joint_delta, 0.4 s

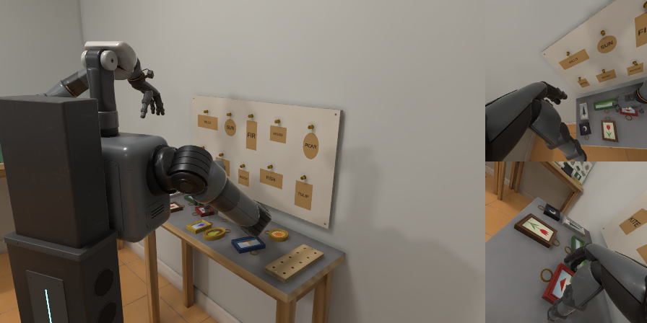R joints 37 31 -45 102 41 -66 11, 583 -11 32, 0 -1 -100, 69 73 0, 89, tips 17 -6 124, 28 100 125, 6 99 125, -13 40 67. L joints 86 77 -39 103 -95 99 -136, 503 169 435, 0 0 -100, -100 0 0, 96, tips 17 13 122, 29 -106 123, 6 -107 125, -18 -107 121. Torso joints 536. Base. Camera -608 -586 596, 92 30 -26, 32 -95 2

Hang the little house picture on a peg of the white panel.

R492497495491493514497499t500501500i500499500m500499500r500500500 B500500500
